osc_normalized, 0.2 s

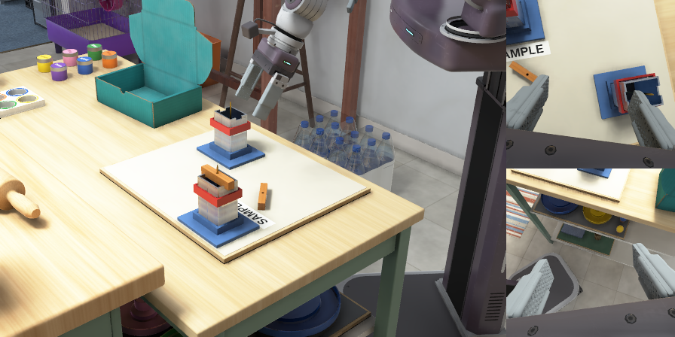R 272 -215 1075, 39 56 -73, 88 -45 13, 94. L 498 207 986, 46 12 -88, 27 -96 1, 94. Base. Camera 605 1478 1532, -8 -87 -48, -100 8 1

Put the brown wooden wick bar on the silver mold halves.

[0.000, 0.000, 0.000, 0.000, 0.000, 0.000, -1.00, -0.105, 0.231, -0.076, -0.006, 0.018, -0.191, -0.99, 0.000, 0.000, 0.000]
